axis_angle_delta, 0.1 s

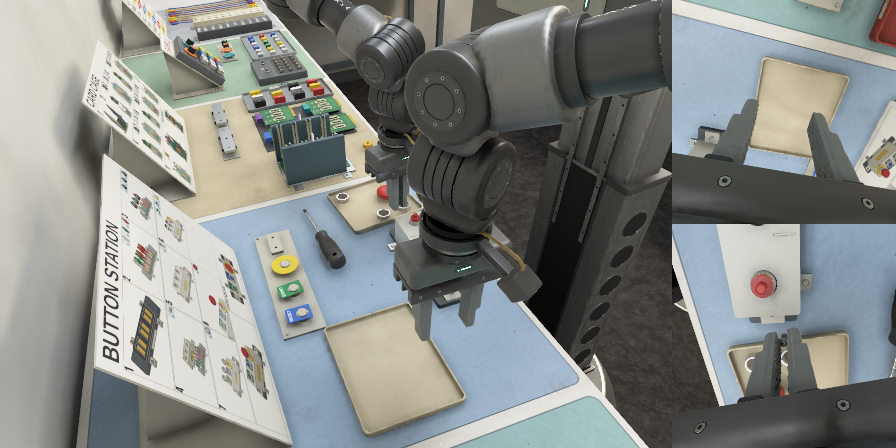R 355 -50 81, 0 0 -100, 100 8 0, 8. L 486 292 173, 0 0 -100, 100 -9 0, 46. Base. Camera 717 589 617, -27 -73 -62, -91 40 -8

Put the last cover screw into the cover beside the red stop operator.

right position: -1.2 0.5 -1.7; rotation: -0.01 0.00 -1.00 9.3; gripper: 0.0
left position: 0.0 0.0 0.0
base: 0.0 0.0 0.0
